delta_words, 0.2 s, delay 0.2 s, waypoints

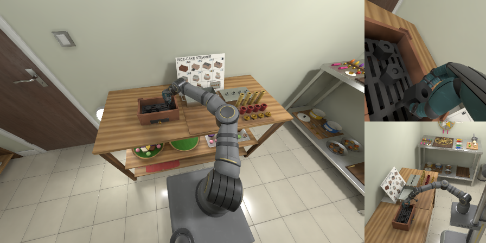R -105 576 645, -5 100 6, -67 -8 74, 34, tips 13 15 104, 20 61 105, 5 61 105. Base. Camera 711, 0 79 62, 100 0 0

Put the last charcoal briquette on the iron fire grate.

R left 1 down 8 tipaway 0 close 14t500512498i499494499m500494498 B500500500
